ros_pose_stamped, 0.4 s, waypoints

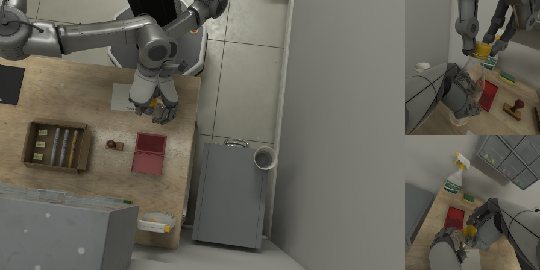R 531 171 412, -1 0 -100, 94 -35 -1, 26, tips 15 27 135, 28 69 136, 6 70 136, -11 47 60. L 545 158 284, 57 -49 -67, -65 -76 0, 37, tips 14 -21 134, 24 -70 134, 6 -78 136, -11 -84 131. Camera 777 378 1495, -15 -3 -99, -13 99 -1
right_pose: {position: {x: 0.5307, y: 0.1706, z: 0.4116}, orientation: {x: -0.822, y: -0.569, z: 0.003, w: 0.002}}
right_gripper: {position: 0.0262}
right_thumb: {thumb_x: 0.0147, thumb_y: 0.0271, thumb_z: 0.1348}
right_index: {index_x: 0.0281, index_y: 0.0692, index_z: 0.1359}
right_middle: {middle_x: 0.0062, middle_y: 0.0699, middle_z: 0.1355}
right_ring: {ring_x: -0.0109, ring_y: 0.0469, ring_z: 0.0603}
left_pose: {position: {x: 0.5447, y: 0.1580, z: 0.2836}, orientation: {x: 0.856, y: -0.317, z: 0.383, w: 0.142}}
left_gripper: {position: 0.0368}
left_thumb: {thumb_x: 0.0138, thumb_y: -0.0210, thumb_z: 0.1335}
left_index: {index_x: 0.0244, index_y: -0.0700, index_z: 0.1343}
left_middle: {middle_x: 0.0064, middle_y: -0.0780, middle_z: 0.1355}
left_ring: {ring_x: -0.0114, ring_y: -0.0838, ring_z: 0.1314}

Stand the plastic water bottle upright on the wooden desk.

right_pose: {position: {x: 0.5305, y: 0.1706, z: 0.4114}, orientation: {x: -0.824, y: -0.566, z: 0.003, w: 0.002}}
right_gripper: {position: 0.0354}
right_thumb: {thumb_x: 0.0136, thumb_y: 0.0229, thumb_z: 0.1338}
right_index: {index_x: 0.0271, index_y: 0.0777, index_z: 0.1350}
right_middle: {middle_x: 0.0065, middle_y: 0.0766, middle_z: 0.1342}
right_ring: {ring_x: -0.0109, ring_y: 0.0459, ring_z: 0.0633}
left_pose: {position: {x: 0.5446, y: 0.1581, z: 0.2842}, orientation: {x: 0.857, y: -0.315, z: 0.384, w: 0.137}}
left_gripper: {position: 0.0222}
left_thumb: {thumb_x: 0.0148, thumb_y: -0.0520, thumb_z: 0.1255}
left_index: {index_x: 0.0232, index_y: -0.0582, index_z: 0.1313}
left_middle: {middle_x: 0.0061, middle_y: -0.0665, middle_z: 0.1319}
left_ring: {ring_x: -0.0113, ring_y: -0.0794, ring_z: 0.1305}
